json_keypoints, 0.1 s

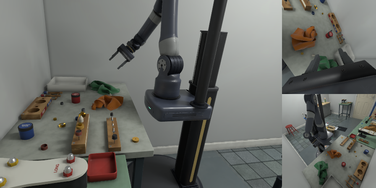R 337 -241 1032, 71 16 -68, 70 -18 69, 64. Base. Camera 430 864 1242, -23 -91 -35, -97 22 8
{"arm": {"points": [251.7, -260.5, 1114.2, 307.6, -233.3, 1003.4, 366.4, -248.6, 1060.9]}, "base": [0.0, 0.0, 0.000]}

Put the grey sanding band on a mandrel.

{"arm": {"points": [294.2, -235.7, 1106.3, 343.0, -231.3, 989.1, 401.6, -208.2, 1044.2]}, "base": [0.1, -0.1, 0.000]}
